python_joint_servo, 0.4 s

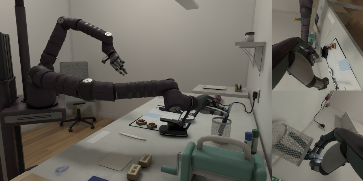R joints 56 80 93 42 -56 21 -133, 844 -684 128, 78 -59 -21, 60 80 -2, 23, tips 15 23 139, 23 59 140, 6 63 140, -9 37 58, -23 36 52. L joints -26 21 3 104 42 34 -140, 551 -101 253, 62 -35 -71, 49 87 0, 41, tips 15 -2 139, 15 -81 141, 7 -35 79, -9 -32 70, -22 -32 62. Torso joints 448. Camera 192 -1363 398, 32 93 -19, 94 -33 1
right.servo_j([0.982, 1.398, 1.615, 0.739, -0.985, 0.371, -2.313])
right.gripper.move(0.023)
right.move_thumb(0.015, 0.023, 0.139)
right.move_index(0.023, 0.059, 0.140)
right.move_middle(0.006, 0.063, 0.140)
right.move_ring(-0.009, 0.037, 0.058)
right.move_little(-0.023, 0.036, 0.052)
left.servo_j([-0.459, 0.365, 0.055, 1.815, 0.740, 0.593, -2.446])
left.gripper.move(0.041)
left.move_thumb(0.015, -0.002, 0.139)
left.move_index(0.015, -0.081, 0.141)
left.move_middle(0.007, -0.035, 0.079)
left.move_ring(-0.009, -0.032, 0.070)
left.move_little(-0.022, -0.032, 0.062)
torso.move(0.448)

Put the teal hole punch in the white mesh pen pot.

right.servo_j([0.984, 1.419, 1.628, 0.735, -0.984, 0.371, -2.338])
right.gripper.move(0.008)
right.move_thumb(0.017, 0.049, 0.131)
right.move_index(0.021, 0.047, 0.135)
right.move_middle(0.006, 0.050, 0.135)
left.move_ring(-0.009, -0.032, 0.069)
